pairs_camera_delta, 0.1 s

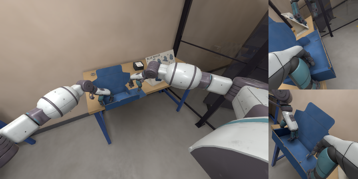R 7 -13 795, -5 71 70, -71 -52 48, 56, tips 21 20 153, 30 96 155, 6 96 154. L -239 109 843, -3 76 64, -77 40 -50, 57, tips 21 -17 153, 31 -92 153, 6 -96 153. Base. Head -25 42. Camera 665, 0 -75 -67

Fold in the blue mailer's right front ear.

R: position x=-1 y=-2 z=+4 rotation rx=-0.1 ry=+0.0 rz=+0.0 grip=+1 thumb thumb_x=+0 thumb_y=+0 thumb_z=+0 index index_x=+0 index_y=+0 index_z=+0 middle middle_x=+0 middle_y=-1 middle_z=+0 | L: position x=-4 y=+15 z=+12 rotation rx=-1.0 ry=-1.2 rz=+1.2 grip=+8 thumb thumb_x=+0 thumb_y=+0 thumb_z=+0 index index_x=-2 index_y=-11 index_z=+2 middle middle_x=+0 middle_y=-5 middle_z=+2
